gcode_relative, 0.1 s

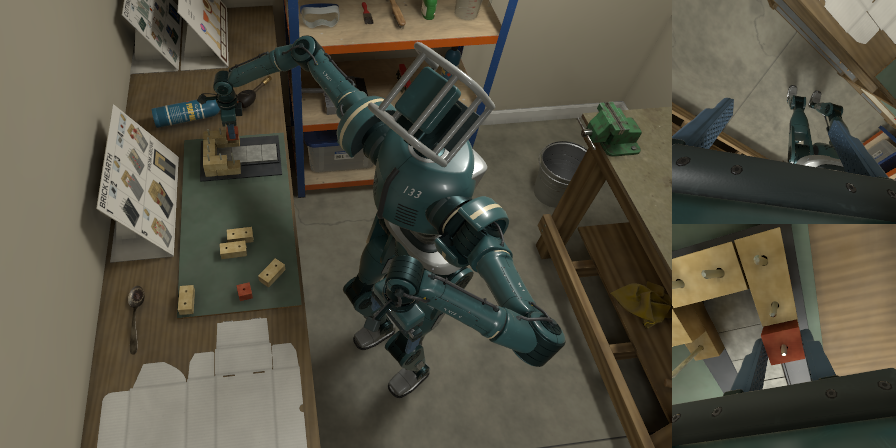R 258 -702 90, 0 0 -100, -45 -89 0, 38. L 354 297 377, 0 0 -100, 0 -100 0, 110. Base. Camera 777 664 1478, -35 -48 -80, -83 56 2

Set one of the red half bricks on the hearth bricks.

T1 G91 G1 X0.1 Y0.1 Z-3.4 A0.0 B0.0 C0.0 S28.3
